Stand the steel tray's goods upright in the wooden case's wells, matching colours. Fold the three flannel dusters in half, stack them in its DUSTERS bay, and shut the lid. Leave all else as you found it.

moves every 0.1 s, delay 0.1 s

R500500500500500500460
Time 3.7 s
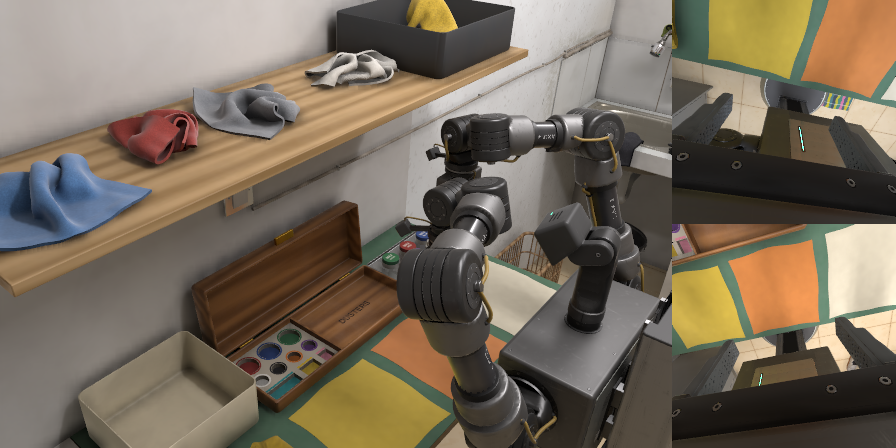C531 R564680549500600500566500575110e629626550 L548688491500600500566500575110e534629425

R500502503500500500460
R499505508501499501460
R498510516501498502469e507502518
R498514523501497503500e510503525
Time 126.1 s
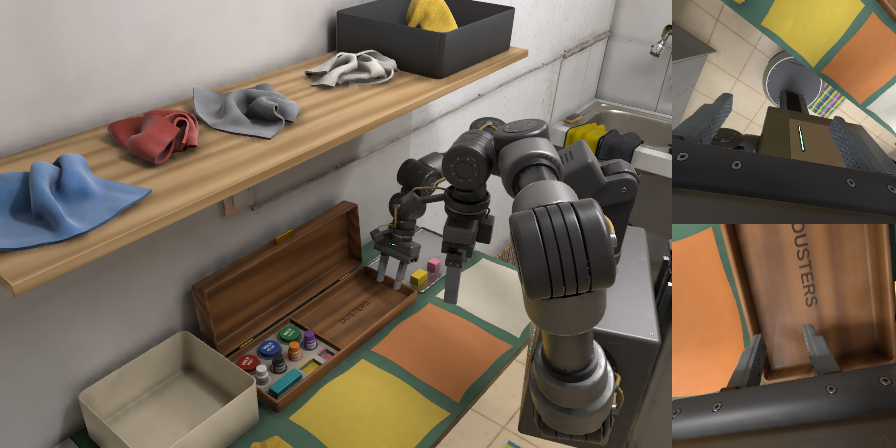C531 R534746585480595477425500566043e599665631 L548653461500600500532500595110e560594394

R533500534502500498500
R531500532
R527501528501500499500
R523502524501500499500
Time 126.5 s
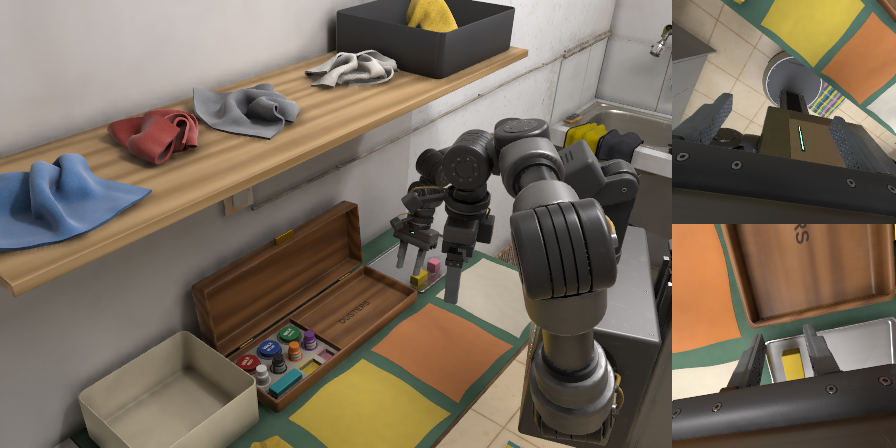C531 R550746602482596479425500566043e620669636 L548653461500600500532500595110e560594394

R517505517
R511507512501500499500
R506509506
R502509502
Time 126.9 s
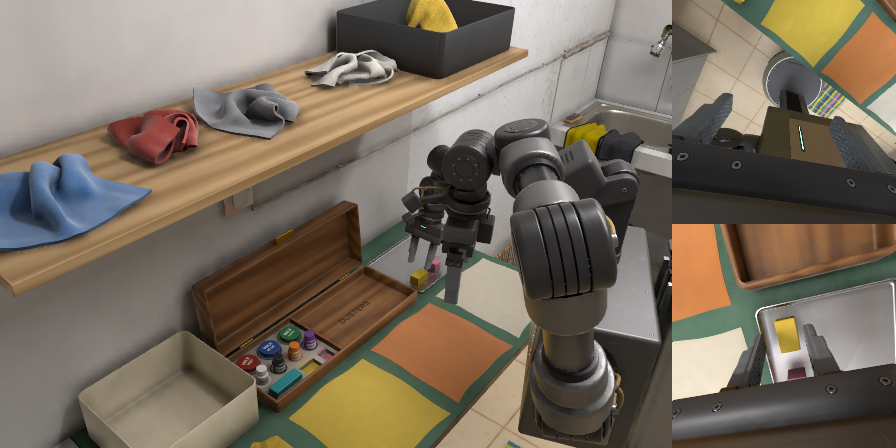C531 R556749609483597480425500566043e626671637 L548653461500600500532500595110e560594394

R500506501
hold
hold
R500500499
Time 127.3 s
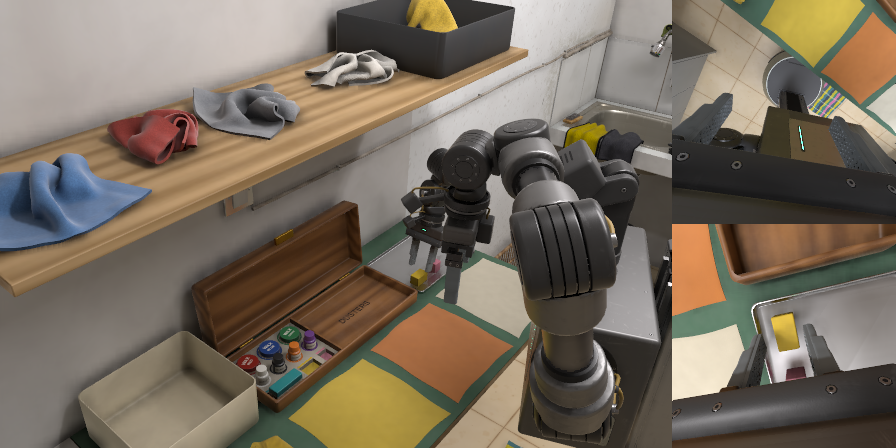C531 R557751609483597481425500566043e626672637 L548653461500600500532500595110e560594394

hold
R500504500
R500509500
R500513500
R500514500e498503500
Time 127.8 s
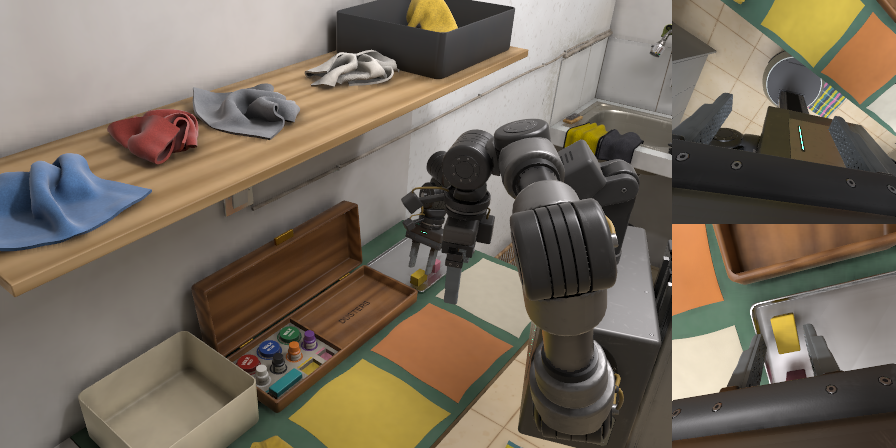C531 R556754609483597480425500566043e625673637 L548653461500600500532500595110e560594394

R500513500e498501500
R500509500
R500505500
hold
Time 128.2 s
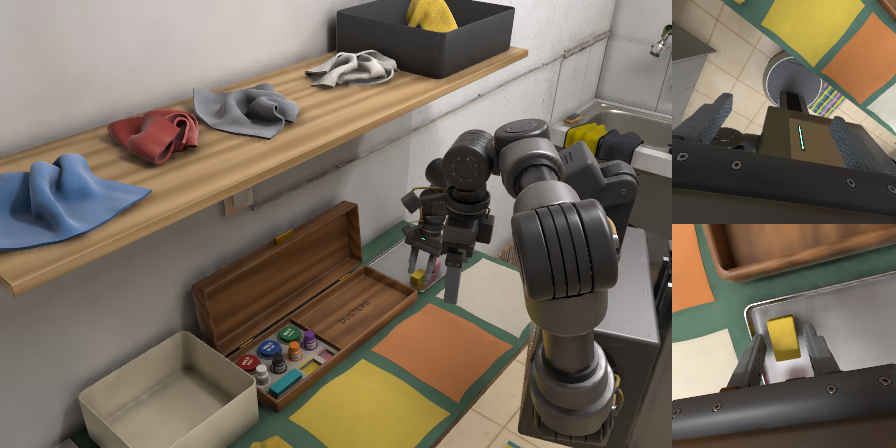C531 R556759609483597481425500566043e625673637 L548653461500600500532500595110e560594394

hold
R500499499500500500478
hold
R500500500
hold
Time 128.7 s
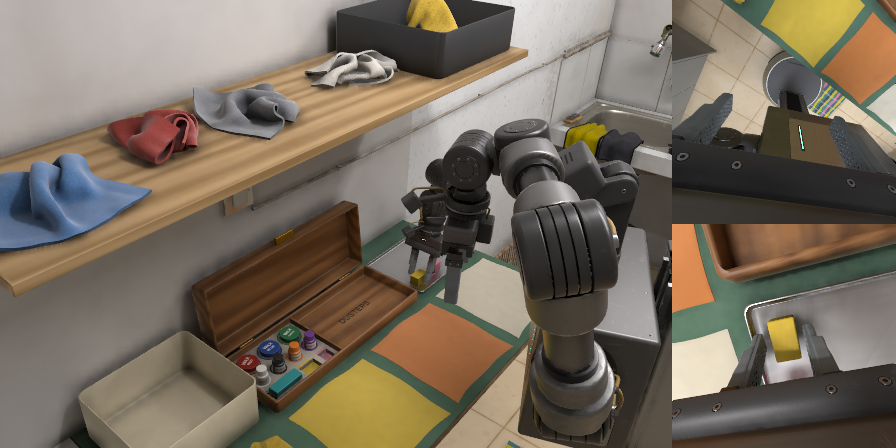C531 R556759609483597481425500566028e625673637 L548653461500600500532500595110e560594394

R501500500
hold
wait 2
R500495500
R500489500
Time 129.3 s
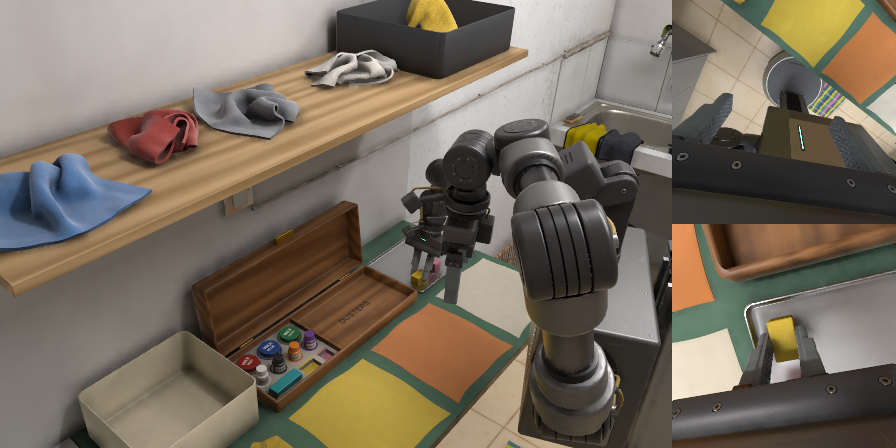C531 R557758609483597481425500566026e625673637 L548653461500600500532500595110e560594394

R499481499
R497477497
R494479494
R491483490
